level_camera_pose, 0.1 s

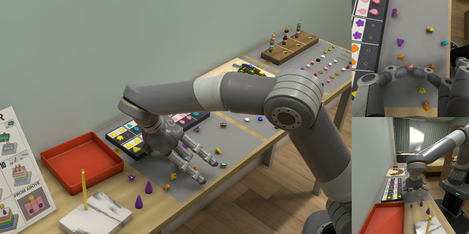R 44 912 1045, 38 88 29, 75 -11 -65, 10, tips 0 -20 158, 30 115 165, 0 14 160, -30 114 165. Base. Camera 939, 3 59 81, 100 -5 0
R511728511538588529575489435010t500500500i500500500m500500500r500500500 B500500500

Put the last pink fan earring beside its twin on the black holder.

R511719514535590528577489437008t500501499i500499500m500498499
